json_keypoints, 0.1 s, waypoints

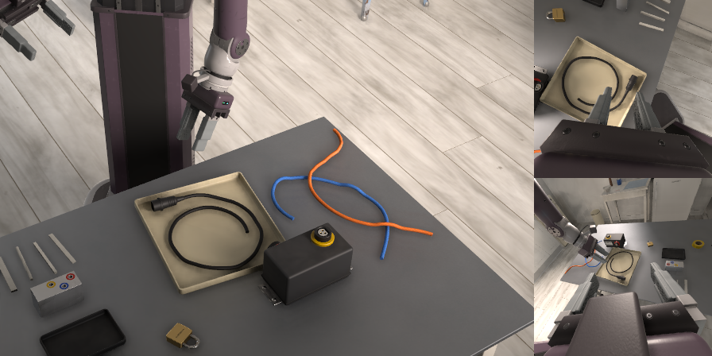R 360 -80 392, 44 78 -44, 85 -52 -6, 94. L 387 201 191, 36 -31 -88, -67 -74 -2, 39. Camera 1807 418 1352, -75 -3 -66, -8 100 4
{"right": {"points": [307.4, -173.3, 444.8, 311.5, -50.2, 394.9, 409.0, -109.0, 388.2]}, "left": {"points": [344.0, 237.2, 296.6, 367.0, 178.6, 190.2, 407.1, 222.5, 191.3]}}

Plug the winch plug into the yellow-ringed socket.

{"right": {"points": [307.1, -173.4, 444.4, 311.1, -50.2, 394.7, 408.6, -108.9, 388.0]}, "left": {"points": [361.8, 211.1, 250.4, 369.4, 155.9, 140.1, 415.6, 193.3, 140.6]}}
